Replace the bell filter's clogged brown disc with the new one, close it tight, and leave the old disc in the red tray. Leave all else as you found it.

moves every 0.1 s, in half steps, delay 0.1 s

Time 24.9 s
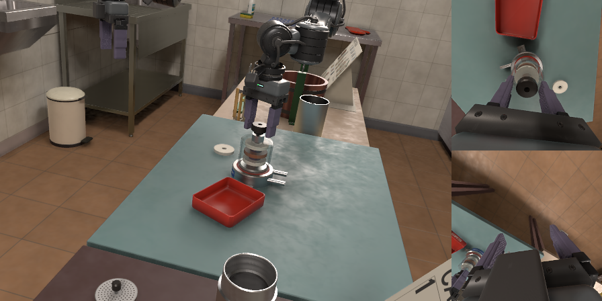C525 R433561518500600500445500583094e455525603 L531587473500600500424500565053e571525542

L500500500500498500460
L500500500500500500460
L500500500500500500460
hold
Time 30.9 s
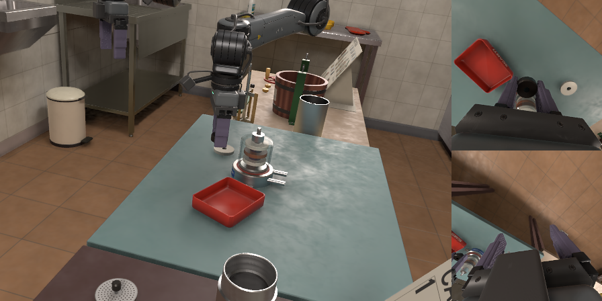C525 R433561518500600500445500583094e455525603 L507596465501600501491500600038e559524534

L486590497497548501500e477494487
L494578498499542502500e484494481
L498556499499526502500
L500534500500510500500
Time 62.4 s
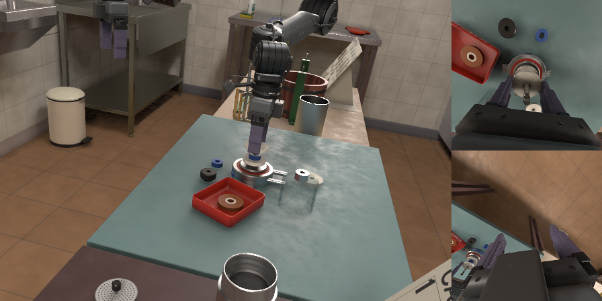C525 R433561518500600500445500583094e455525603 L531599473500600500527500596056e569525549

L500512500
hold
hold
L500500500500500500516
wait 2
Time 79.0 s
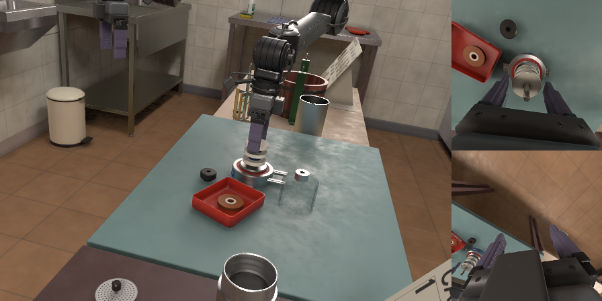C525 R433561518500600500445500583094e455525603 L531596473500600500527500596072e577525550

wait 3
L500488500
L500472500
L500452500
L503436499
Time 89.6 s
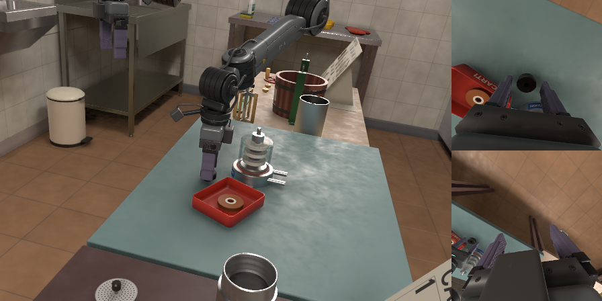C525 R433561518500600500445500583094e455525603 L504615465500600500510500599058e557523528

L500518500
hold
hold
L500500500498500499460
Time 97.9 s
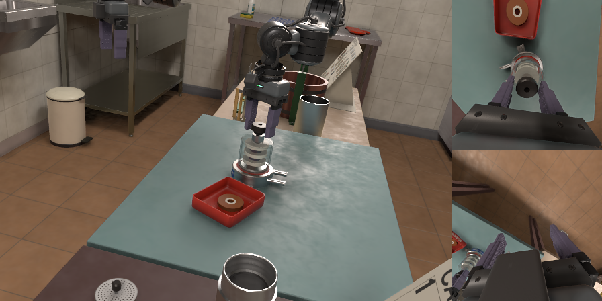C525 R433561518500600500445500583094e455525603 L532588473500600500425500566053e572525542

L498498499500474500500
L500498500500430500500
L500500500500402500500
L500500500500394500500
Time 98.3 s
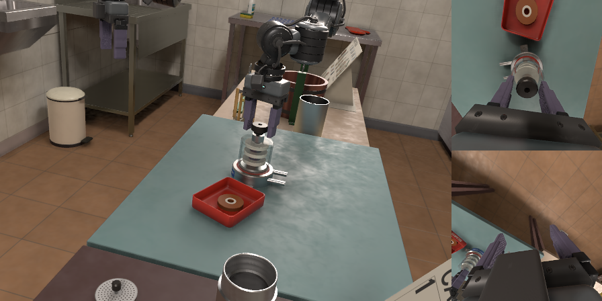C525 R433561518500600500445500583094e455525603 L531587473500600500411500545053e572525544

L500500500500392500500
L499500502500392500500
L500500500498392499500
L500500500498392499500
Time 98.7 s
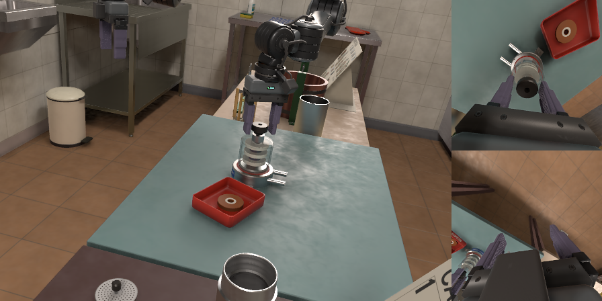C525 R433561518500600500445500583094e455525603 L531587473500600500406500465053e574525548

L502500501500394500500
L500500500500394500500
L500500500500392500500
L501500498500392500500
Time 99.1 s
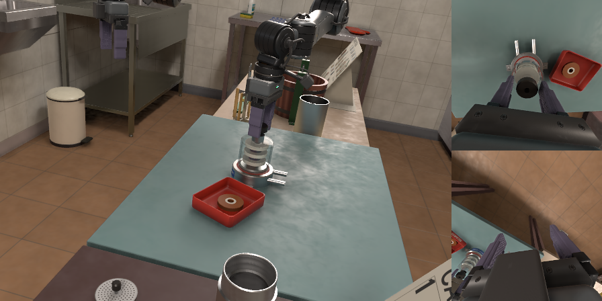C525 R433561518500600500445500583094e455525603 L531587473500600500462500407053e577525550

L500500500500392500500
L500500500500392500500
L500500500500394500500
L498498499500394500500
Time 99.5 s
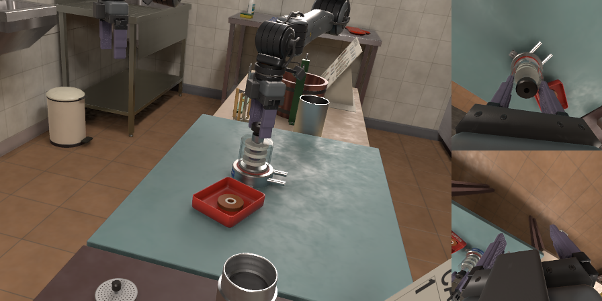C525 R433561518500600500445500583094e455525603 L532587473500600500544500410053e578524551

L501498498500392500500
L501500498501392498500
L500500500501392498500
L500500500500392500500
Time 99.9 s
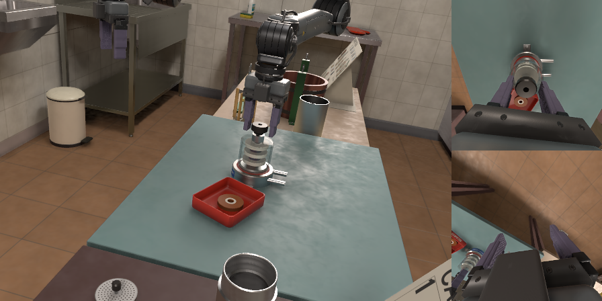C525 R433561518500600500445500583094e455525603 L532587473500600500596500471053e578525549

L499500502500392500500e492502480
L500500500500394500500
L500500500500394500500
L500500500500392500500
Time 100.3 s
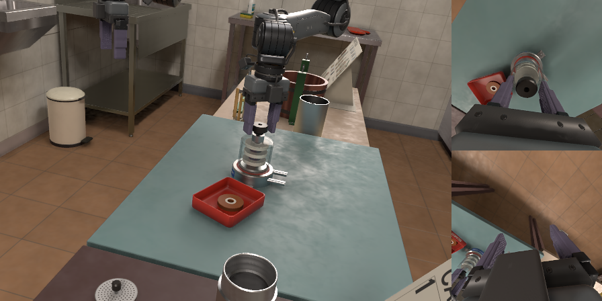C525 R433561518500600500445500583094e455525603 L531587473500600500586500551053e577525545

L500500500501392498500
L500500500501392498500e494500481
L500500500500392500500e496500492
L500500500500392500500e499500497
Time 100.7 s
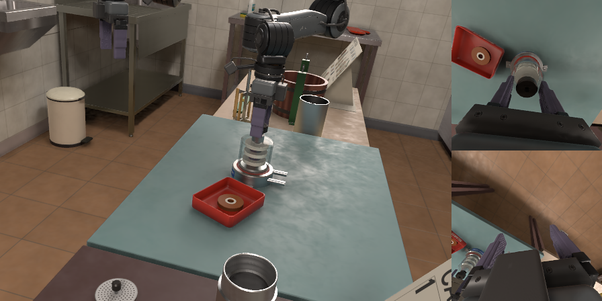C525 R433561518500600500445500583094e455525603 L531587473500600500521500598053e575525541

L500500500500392500500e501500496
L503500499500392500500e501500498
L500500500500392500500e500500500
L500500500500392500500e500498500
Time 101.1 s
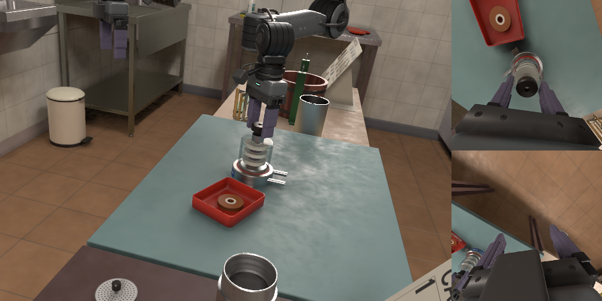C525 R433561518500600500445500583094e455525603 L532587473500600500442500581053e574525540

L500500500500418500500
L500500500500462500500
L500500500500490500500
hold
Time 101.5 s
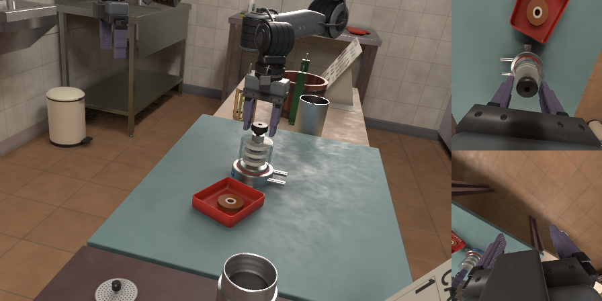C525 R433561518500600500445500583094e455525603 L531587473500600500407500536053e574525540

L500500500500500500460
L500500500500500500460
L500500500500500500460
hold
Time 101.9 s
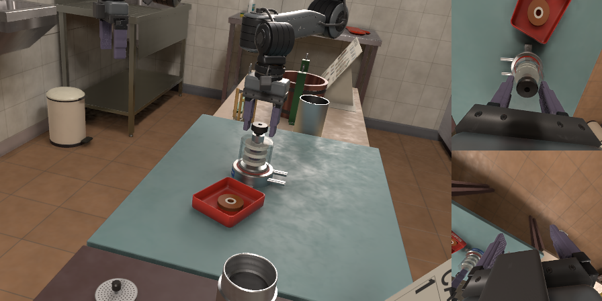C525 R433561518500600500445500583094e455525603 L531587473500600500406500535051e574525540

L500500500500502500460
L500500500500502500490
L500500500500500500490
L502500501500500500490
hold
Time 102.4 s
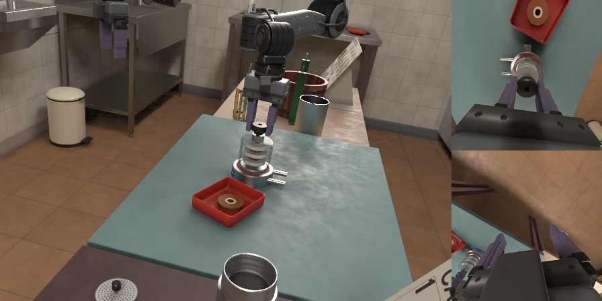C525 R433561518500600500445500583094e455525603 L531587473500600500407500536038e574525540

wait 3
L500500500500546500500
L500500500500592500500
L502500501500606500500
L502500501500608500500
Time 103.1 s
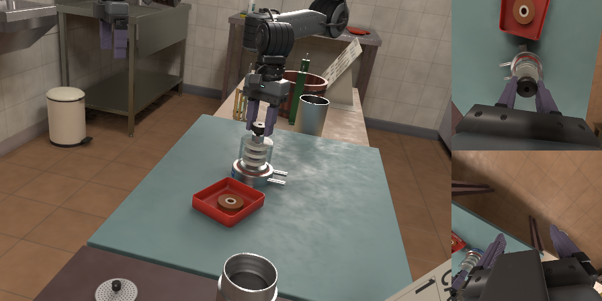C525 R433561518500600500445500583094e455525603 L531587473500600500424500565038e575525542

L502500501500610500500
L500500500500610500500
L500500500500610500500
L500500500500610500500
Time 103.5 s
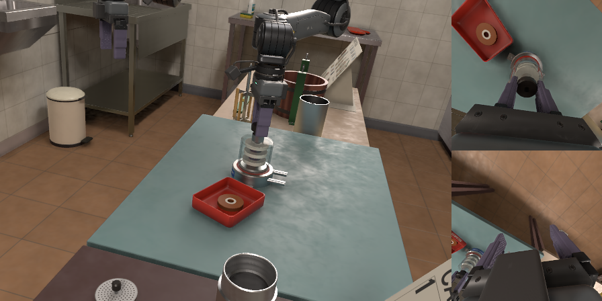C525 R433561518500600500445500583094e455525603 L531587473500600500496500600038e577525546

L500500500500610500500
L500500500500610500500
L500500500500610500500
L502500501500608500500
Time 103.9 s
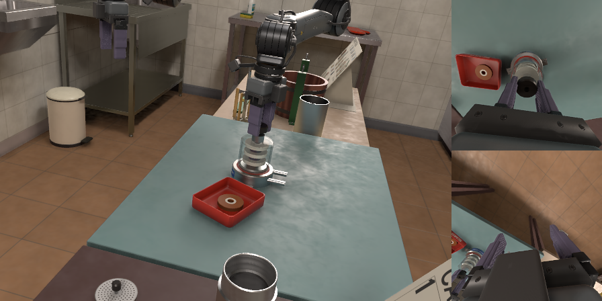C525 R433561518500600500445500583094e455525603 L531587473500600500571500570038e578525549

L502500501500608500500
L502500501500608500500
L502500501500608500500
L502500501500608500500
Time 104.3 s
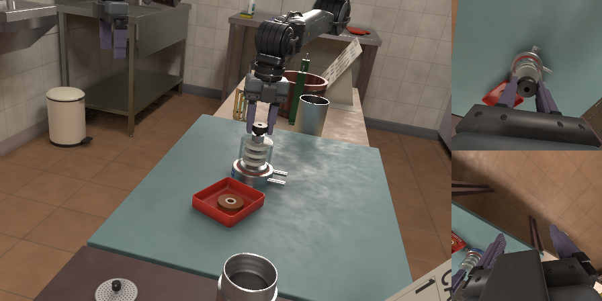C525 R433561518500600500445500583094e455525603 L531587473500600500600500495038e578525550

L502500501500608500500
L502500501500608500500
L502500501500608500500
L502500501500608500500e484502486
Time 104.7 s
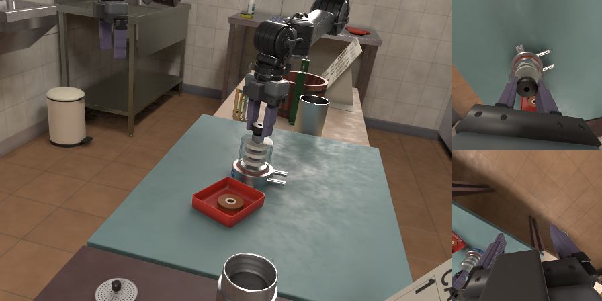C525 R433561518500600500445500583094e455525603 L531587473500600500564500423038e577525550

L502500501500608500500
L502500501500610500500
L502500501500610500500
L502500501500608500500
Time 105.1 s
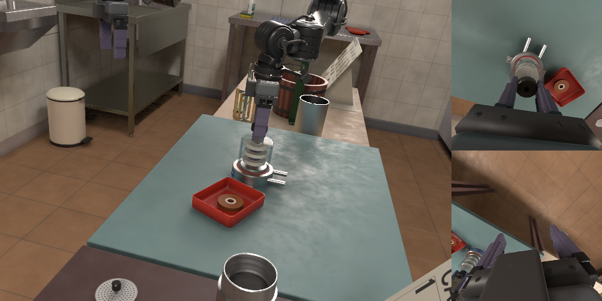C525 R433561518500600500445500583094e455525603 L531587473500600500486500401038e574525546

L502500501500608500500
L502500501500608500500e493500485
L502500501500608500500e498500493
L503500499500608500500e503500499
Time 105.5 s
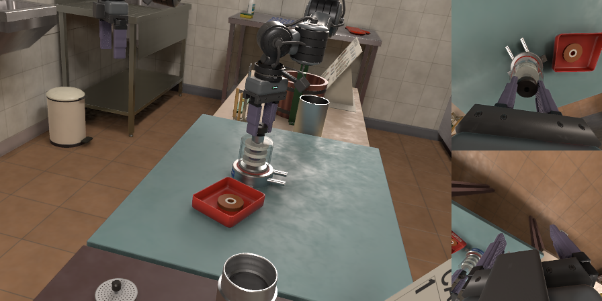C525 R433561518500600500445500583094e455525603 L531587473500600500418500443038e571525542

L503500499500608500500e504500501
L503500499500608500500e501502498
L502500501498608499500e500502500
L502500501498600499500e501502498
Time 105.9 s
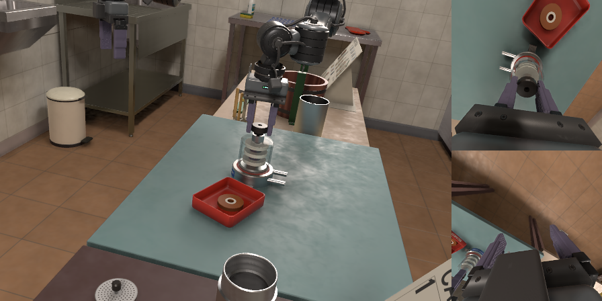C525 R433561518500600500445500583094e455524603 L531588473500600500403500522038e571525542

L502500501500562500500
L502500501500522500500
hold
hold
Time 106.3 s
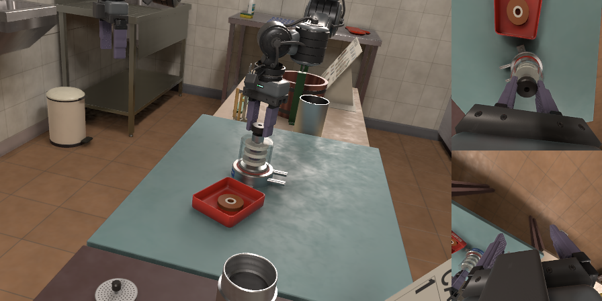C525 R433561518500600500445500583094e455525603 L531588473500600500424500565038e571525541

L500500500500500500515
hold
hold
hold
hold
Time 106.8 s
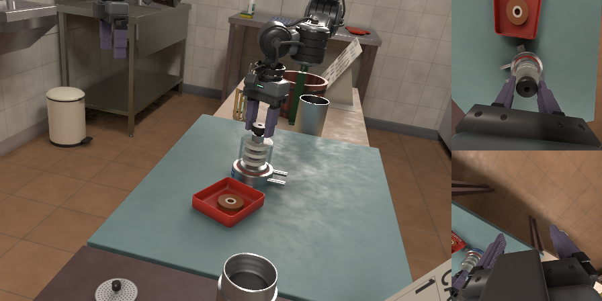C525 R433561518500600500445500583094e455525603 L531588473500600500425500566052e571525541

hold
L500500500500474500500
L500500500500430500500
L500500500500402500500
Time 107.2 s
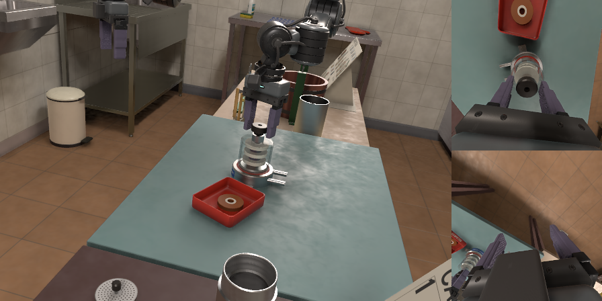C525 R433561518500600500445500583094e455525603 L531588473500600500415500553053e571525542

L500500500500394500500
L500498500500392500500
L500500500500392500500
L500500500500392500500
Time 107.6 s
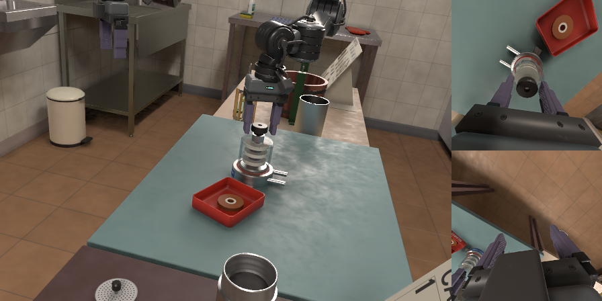C525 R433561518500600500445500583094e455525603 L531587473500600500403500475053e573525546

L500500500498392499500
L500500500498392499500
L502500501500394500500
L500500500500394500500
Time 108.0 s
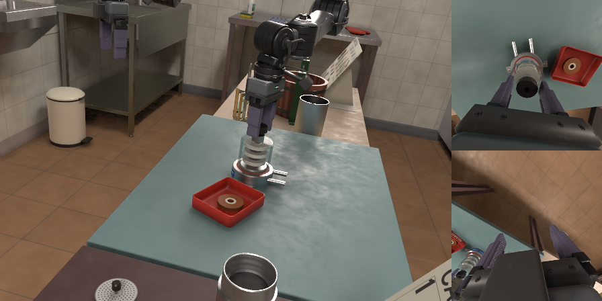C525 R433561518500600500445500583094e455525603 L532587473500600500453500411053e576525549

L500500500500392500500
L501500498500392500500
L500500500500392500500
L498500499500392500500
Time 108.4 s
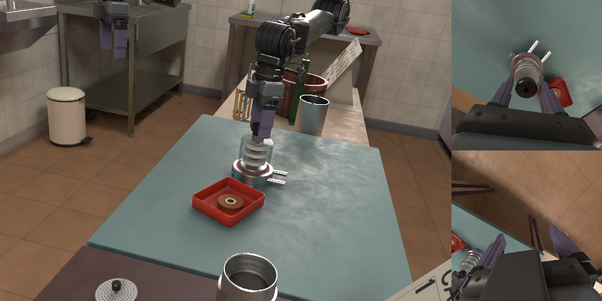C525 R433561518500600500445500583094e455525603 L531588473500600500534500406053e577525551

L500500500500392500500
L501500498500394500500
L500500500500394500500
L500500500500392500500
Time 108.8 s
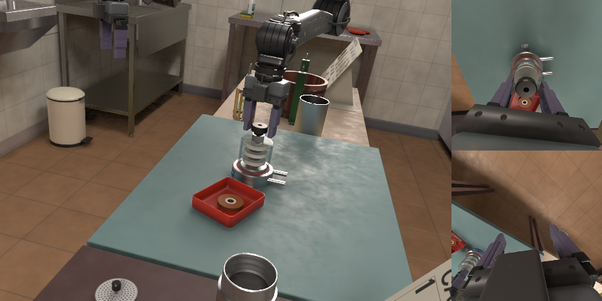C525 R433561518500600500445500583094e455525603 L531588473500600500592500461053e578525550

L500500500501392498500
L500500500501392498500e494500476
L500500500500392500500
L500500500500392500500
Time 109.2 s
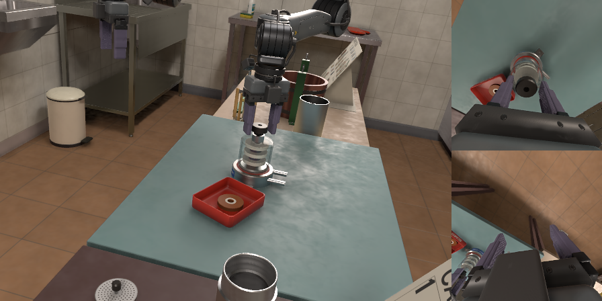C525 R433561518500600500445500583094e455525603 L531587473500600500591500542053e577525546

L500500500500394500500
L501498498500394500500
L500500500500392500500
L500500500501392498500e496502483
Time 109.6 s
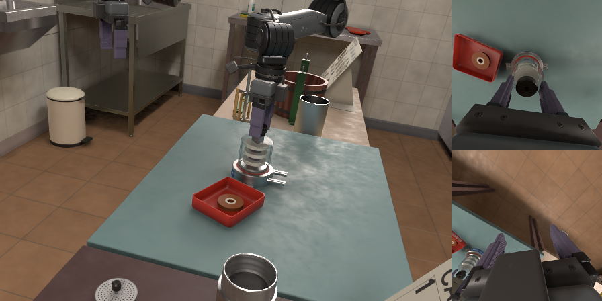C525 R433561518500600500445500583094e455525603 L532587473500600500531500595053e574525543

L499500502501392498500e505500493
L502500501500394500500e503500499
L500500500500392500500e500502500
L500500500500392500500e500500500
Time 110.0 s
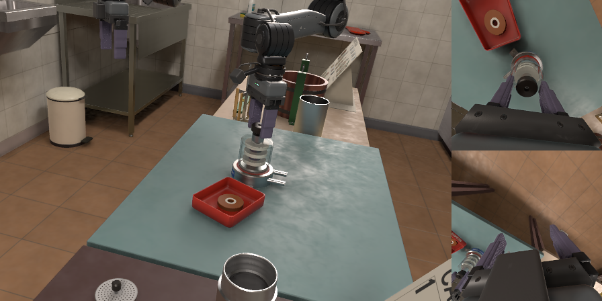C525 R433561518500600500445500583094e455525603 L532588473500600500451500587053e574525541

L501500498500392500500e500500500
L500500500500416500500
L499500502500460500500
hold
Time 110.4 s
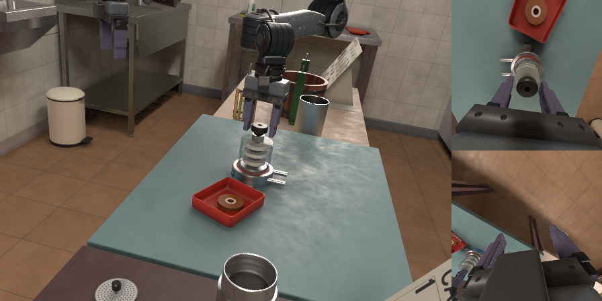C525 R433561518500600500445500583094e455525603 L531587473500600500407500537053e574525540

hold
L500500500500500500460
L501500498500500500460
L500500500500500500460
L500500500
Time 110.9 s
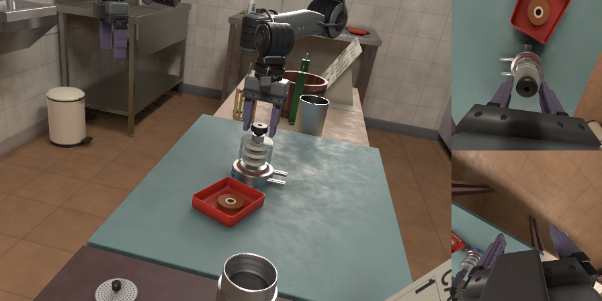C525 R433561518500600500445500583094e455525603 L531587473500600500406500535052e573525540

L500500500500500500461
hold
hold
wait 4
L501500498500546500500
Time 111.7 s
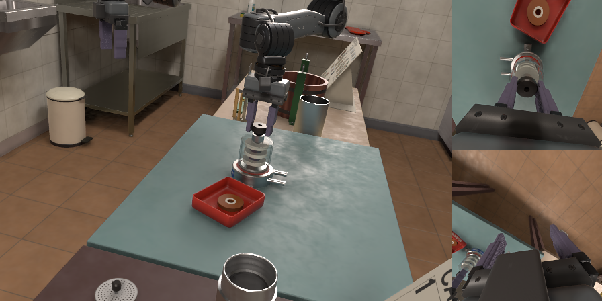C525 R433561518500600500445500583094e455525603 L531587473500600500406500535038e573525540

L501500498500594500500
L500500500500608500500
L500500500500610500500
L500500500500610500500
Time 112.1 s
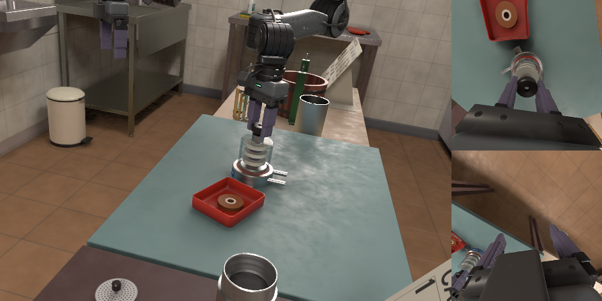C525 R433561518500600500445500583094e455525603 L531588473500600500447500585038e575525543

L500500500500610500500
L500500500500608500500
L500500500500608500500
L500500500500608500500
